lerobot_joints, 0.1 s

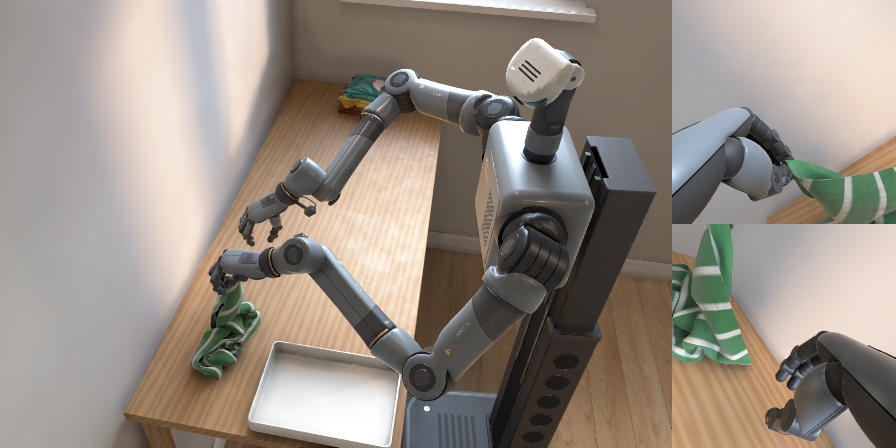R joints 67 59 -89 101 32 -39 69, 655 -125 132, 13 -1 -99, 94 33 12, 33, tips 17 22 124, 26 72 124, 6 72 124, -15 72 121. L joints 28 25 -34 100 -6 -59 48, 686 104 208, 44 -2 -90, -90 7 -44, 0, tips 16 -45 121, 24 -54 124, 6 -55 123, -13 -51 121. Torso joints 755. Base. Camera 367 1010 1208, 6 -75 -66, -100 -9 1
{"right_j1.pos": 67.1, "right_j2.pos": 59.4, "right_j3.pos": -89.4, "right_j4.pos": 101.2, "right_j5.pos": 31.6, "right_j6.pos": -38.8, "right_j7.pos": 69.3, "right_grip.pos": 34, "right_thumb_x.pos": 16.6, "right_thumb_y.pos": 22.2, "right_thumb_z.pos": 123.6, "right_index_x.pos": 25.8, "right_index_y.pos": 71.6, "right_index_z.pos": 124.4, "right_middle_x.pos": 5.6, "right_middle_y.pos": 71.7, "right_middle_z.pos": 124.5, "right_ring_x.pos": -14.8, "right_ring_y.pos": 72.0, "right_ring_z.pos": 121.3, "left_j1.pos": 28.0, "left_j2.pos": 25.2, "left_j3.pos": -34.2, "left_j4.pos": 99.8, "left_j5.pos": -5.8, "left_j6.pos": -58.7, "left_j7.pos": 47.6, "left_grip.pos": 0, "left_thumb_x.pos": 15.6, "left_thumb_y.pos": -45.0, "left_thumb_z.pos": 121.0, "left_index_x.pos": 24.2, "left_index_y.pos": -54.4, "left_index_z.pos": 123.9, "left_middle_x.pos": 5.6, "left_middle_y.pos": -54.8, "left_middle_z.pos": 123.3, "left_ring_x.pos": -12.9, "left_ring_y.pos": -51.1, "left_ring_z.pos": 121.2, "t1.pos": 755.5, "forward.pos": 0.0, "left.pos": 0.0, "turn_left.pos": 0.0}

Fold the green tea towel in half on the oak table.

{"right_j1.pos": 67.1, "right_j2.pos": 59.4, "right_j3.pos": -89.4, "right_j4.pos": 101.2, "right_j5.pos": 31.6, "right_j6.pos": -38.8, "right_j7.pos": 69.3, "right_grip.pos": 35, "right_thumb_x.pos": 16.7, "right_thumb_y.pos": 22.7, "right_thumb_z.pos": 123.6, "right_index_x.pos": 25.7, "right_index_y.pos": 71.7, "right_index_z.pos": 124.3, "right_middle_x.pos": 5.6, "right_middle_y.pos": 71.8, "right_middle_z.pos": 124.4, "right_ring_x.pos": -14.7, "right_ring_y.pos": 72.1, "right_ring_z.pos": 121.3, "left_j1.pos": 29.0, "left_j2.pos": 26.4, "left_j3.pos": -33.3, "left_j4.pos": 101.6, "left_j5.pos": -1.8, "left_j6.pos": -60.5, "left_j7.pos": 44.9, "left_grip.pos": 0, "left_thumb_x.pos": 22.0, "left_thumb_y.pos": -71.8, "left_thumb_z.pos": 105.8, "left_index_x.pos": 22.3, "left_index_y.pos": -37.2, "left_index_z.pos": 115.9, "left_middle_x.pos": 5.6, "left_middle_y.pos": -47.2, "left_middle_z.pos": 119.2, "left_ring_x.pos": -13.0, "left_ring_y.pos": -51.0, "left_ring_z.pos": 121.2, "t1.pos": 755.4, "forward.pos": 0.0, "left.pos": 0.0, "turn_left.pos": 0.0}
